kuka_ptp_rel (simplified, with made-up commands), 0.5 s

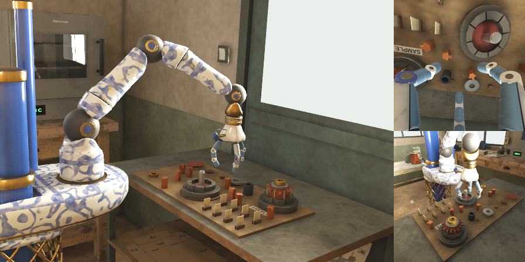R joints 2 38 -30 89 21 59 -106, 531 -196 122, -1 0 -100, 37 93 0, 78, tips 0 -47 147, 41 24 147, -41 23 147. Torso joints 530. Base. Camera -487 -1284 583, 60 76 -23, 79 -61 5

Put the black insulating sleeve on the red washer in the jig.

PTP_REL {A1 5.45, A2 13.26, A3 1.50, A4 -16.50, A5 3.32, A6 3.44, A7 1.33}
GRIP(79.1)
